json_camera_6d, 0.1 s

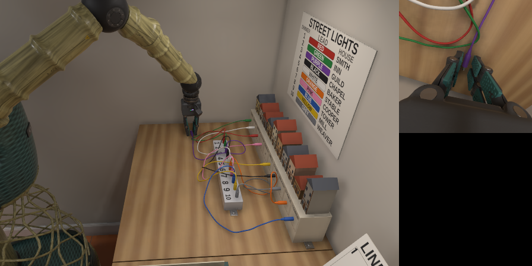R -38 -15 1283, -1 83 56, -98 9 -15, 21. Base. Camera 718, 1 -83 -55
{"arm": {"position": [-0.038, -0.015, 1.283], "rotation": [0.177, 0.554, -0.813, -0.984, 0.088, -0.155], "gripper": 0.021}, "base": [0.000, 0.000, 0.000]}

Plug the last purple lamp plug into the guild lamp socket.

{"arm": {"position": [-0.038, -0.016, 1.283], "rotation": [0.177, 0.555, -0.813, -0.984, 0.087, -0.155], "gripper": 0.011}, "base": [0.000, 0.000, 0.000]}
